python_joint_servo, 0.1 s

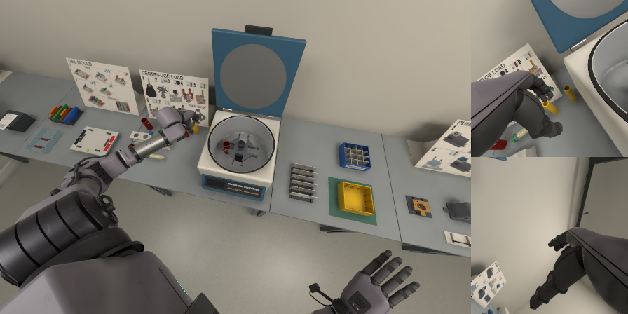R joints -34 17 140 92 20 -115, 414 -302 393, 87 -42 -24, 41 38 83, 96, tips 15 -12 123, 26 105 124, 5 106 125, -16 106 122, -40 102 103. L joints -13 49 100 23 -55 52, 438 554 212, 4 -7 -100, -83 -56 0, 53, tips 15 -13 124, 24 -81 125, 5 -81 125, -11 -40 66, -27 -38 59. Torso joints 618. Base. Camera 205 42 930, 32 29 -90, 68 -73 0
right.servo_j([-0.600, 0.302, 2.451, 1.599, 0.349, -1.999])
right.gripper.move(0.096)
right.move_thumb(0.015, -0.012, 0.123)
right.move_index(0.026, 0.105, 0.124)
right.move_middle(0.005, 0.106, 0.125)
right.move_ring(-0.016, 0.106, 0.122)
right.move_little(-0.040, 0.102, 0.103)
left.servo_j([-0.225, 0.856, 1.740, 0.395, -0.951, 0.915])
left.gripper.move(0.053)
left.move_thumb(0.015, -0.013, 0.124)
left.move_index(0.024, -0.081, 0.125)
left.move_middle(0.005, -0.081, 0.125)
left.move_ring(-0.011, -0.040, 0.066)
left.move_little(-0.027, -0.038, 0.059)
torso.move(0.618)
base.move(0.000, 0.000, 0.000)

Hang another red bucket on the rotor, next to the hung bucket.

left.servo_j([-0.230, 0.840, 1.695, 0.327, -0.951, 1.077])
left.move_index(0.023, -0.081, 0.125)
left.move_little(-0.027, -0.038, 0.060)
